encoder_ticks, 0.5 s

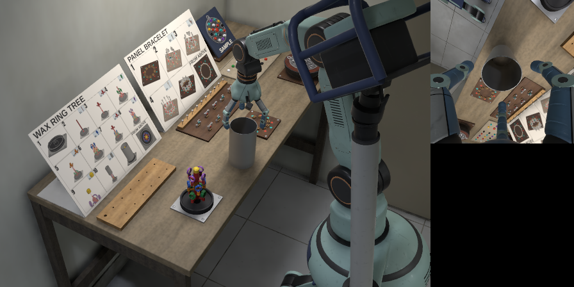R joints 31 7 111 7 54 -30, 354 -206 181, 2 0 -100, 100 -7 2, 110, tips 0 -63 146, 54 31 147, -55 31 146. Torso joints 228. Base. Camera -63 1022 1186, 29 -70 -65, -92 -39 1
2395,2122,3308,2122,2659,1706,110,0,-63,146,54,31,147,-55,31,146,228,0,0,2048

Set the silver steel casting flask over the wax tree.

2394,2139,3326,2121,2624,1704,110,0,-63,147,55,32,147,-55,31,147,228,0,0,2048
